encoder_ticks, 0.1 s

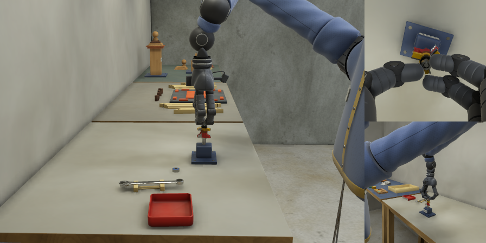R joints 127 28 -113 126 -68 24 77, 587 -71 120, -1 -1 -100, -32 95 0, 2, tips 0 -14 158, 15 14 161, -15 8 158. Torso joints 563. Base. Camera 447 1229 440, 15 -96 -23, -99 -15 -1
3498,2369,760,3482,1278,2321,2925,2,0,-14,158,15,14,161,-15,8,158,563,0,0,2048

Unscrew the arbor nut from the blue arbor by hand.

3511,2361,747,3483,1293,2325,2657,0,0,-10,156,15,8,158,-15,8,158,562,0,0,2048
